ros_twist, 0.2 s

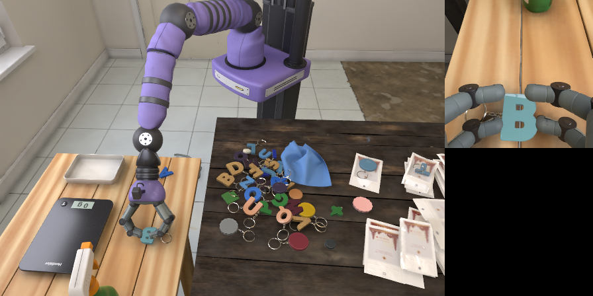R 748 362 677, 47 52 -71, 73 -68 -1, 17, tips 18 -20 129, 18 13 128, -18 24 131, -18 -23 130. Camera 869 831 1379, -47 -57 -67, -76 65 -3

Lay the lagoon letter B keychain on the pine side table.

twist: {linear: {x: 0.007, y: -0.006, z: -0.006}, angular: {x: 0.00, y: 0.00, z: 0.00}}
gripper: {position: 0.017}
thumb: {thumb_x: 0.000, thumb_y: 0.000, thumb_z: 0.000}
index: {index_x: 0.000, index_y: 0.000, index_z: 0.000}
middle: {middle_x: 0.000, middle_y: 0.000, middle_z: 0.000}
ring: {ring_x: 0.000, ring_y: 0.000, ring_z: 0.000}
